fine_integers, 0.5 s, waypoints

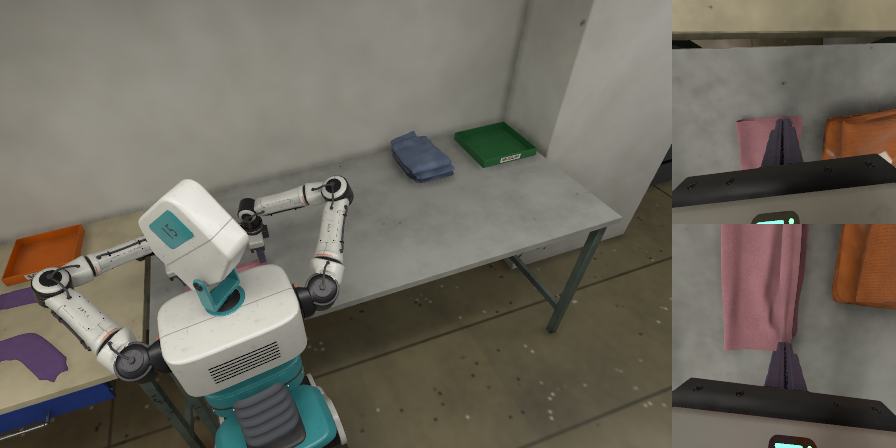R 454 -149 830, 11 -2 -99, 98 -18 11, 2. L 476 129 829, 19 -2 -98, 98 -3 19, 2. Base. Camera -654 -53 1936, 70 -25 -67, -40 -91 -8
45352,-14873,83009,23472,19602,1114,226,47579,12871,82940,21485,20760,1840,173,0,0,0

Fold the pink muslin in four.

45283,-14802,82584,23273,19438,1510,582,47334,13010,82280,21140,20592,2371,0,-30,-1,0
